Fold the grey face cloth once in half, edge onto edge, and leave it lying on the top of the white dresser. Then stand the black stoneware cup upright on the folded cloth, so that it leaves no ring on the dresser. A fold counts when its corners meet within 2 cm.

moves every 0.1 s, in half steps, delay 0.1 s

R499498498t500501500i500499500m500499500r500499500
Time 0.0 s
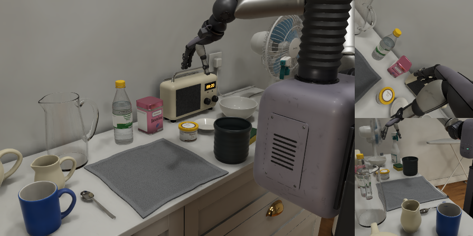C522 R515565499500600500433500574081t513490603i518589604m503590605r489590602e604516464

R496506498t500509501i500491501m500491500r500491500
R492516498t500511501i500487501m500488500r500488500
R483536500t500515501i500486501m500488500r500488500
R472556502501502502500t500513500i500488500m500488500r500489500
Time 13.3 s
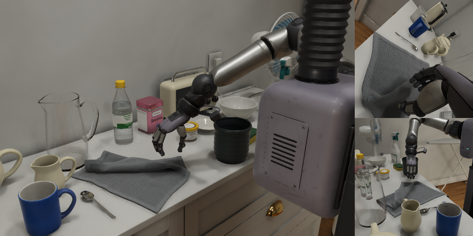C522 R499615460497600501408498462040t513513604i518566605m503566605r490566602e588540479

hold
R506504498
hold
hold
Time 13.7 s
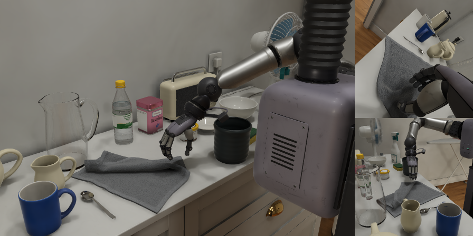C522 R502617460497600499410497457040t513513604i518566605m503566605r490566602e590543479

hold
R496498508502502499500t500503500i500497500m500496500r500496500
R493496522502504499500t500505500m500498500
R487496545502508499500t501517497i500491499m500495499
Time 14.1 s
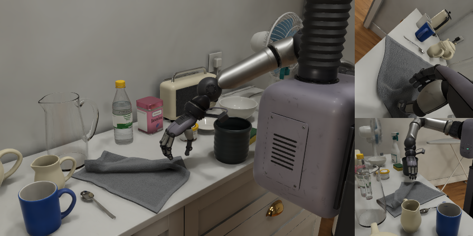C522 R501616461498600499409498458036t513515604i518564605m503564605r490563603e590543479

R483496564500510500500t500504500i500498500m500498500
R481498578500512500500t501515496i499491498m500493498
R480500581500512500500t499494501i500502500m500499500
R483502567502510499500
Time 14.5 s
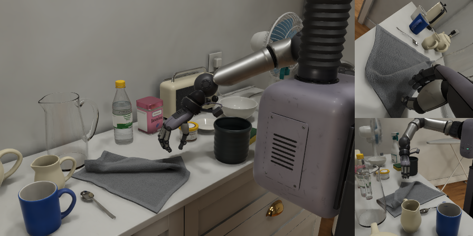C522 R499616473498600499407498463018t513527603i517557604m503559604r490562603e589545480

R486502548i500504501
R492500527500504500500t500495501
hold
R499498503501502502500
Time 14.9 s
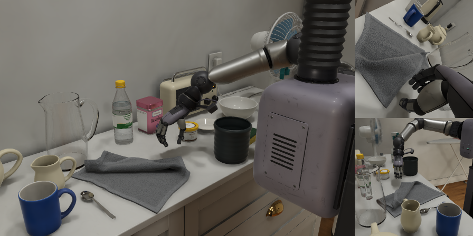C522 R497617480498600499406498466030t512518604i517561605m503561605r490562603e587547480

hold
hold
hold
R500510493
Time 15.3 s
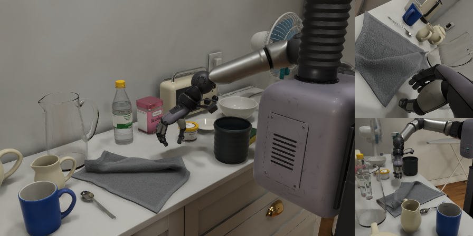C522 R497617480498600499406498467031t512517605i517561605m503561605r490562603e587546480

R504522488
R504536485
R506544484
R504544488
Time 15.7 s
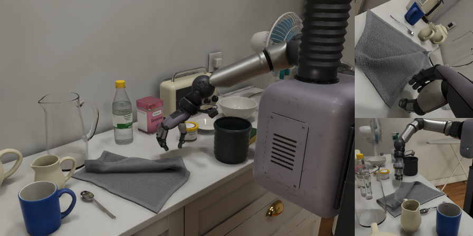C522 R498622478498600499406498467031t512517605i517561605m503561605r490562603e587548481

R502540492
R499530496e497520502
R501520497
R499510498
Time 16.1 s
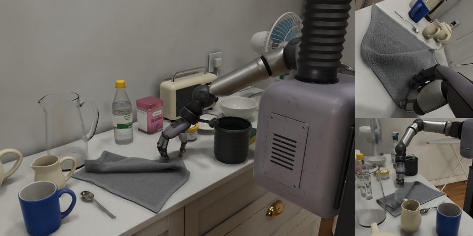C522 R498627477498600499406498467031t512517605i517561605m503561605r490562603e586551481

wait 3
R501502497
hold
R501504497
Rm500501501
hold
Ri501501501
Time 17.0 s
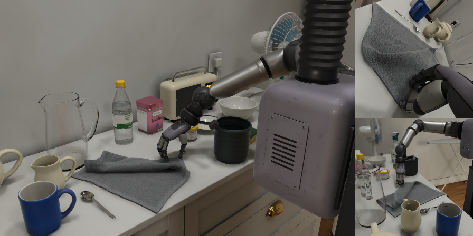C522 R498628477498600500406498467031t512518604i518561606m504561606r490562603e586551481

Rt501500500
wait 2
Rt501504500i500494500m500496500r500495500
R498504497t500505500i500493500m500495500r500494500
R495504496i500492499m500494500r500494500
R495504496t500505500i500492499m500494500r500494500
R495504496t500504500i500493500m500495500r500494500
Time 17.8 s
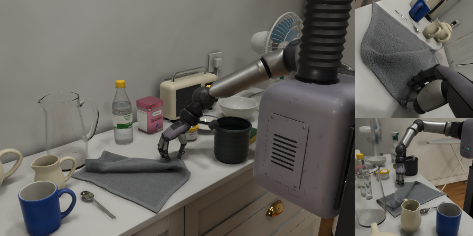C522 R497628477497600500406497467020t512522604i518553605m504555605r490555603e585551481

R495504496t500504500i500495500m500495500r500494500
R493504497t500504500i500494500m500495500r500494500
R493504497t500505500i500493500m500495500r500494500
R495504496t500505500i500494500m500495500r500494499
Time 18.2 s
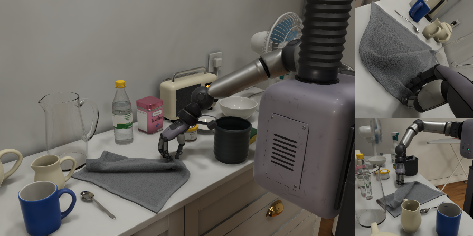C522 R497628477497600500406497467011t512525605i518548606m504549605r490549603e584551481

R495504496t500506500i500493499m500495500r500494499
R495504496t500506500i500493498m500495500r500494500
R495506496t500503499m500495500
Rm500494500r500495500
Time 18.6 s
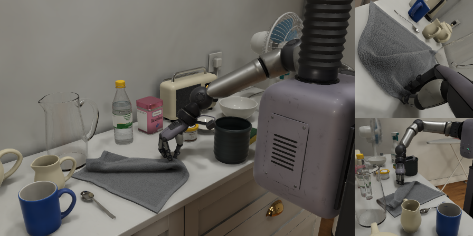C522 R496628476498600500406498467005t512526606i519543606m504544606r490542602e583551481

Rt501507498i499497499m500498499
Rt503522493i498490496m500496497
Rt505535485i497483492m500493495
R500504500t507543476i497477487m501490493
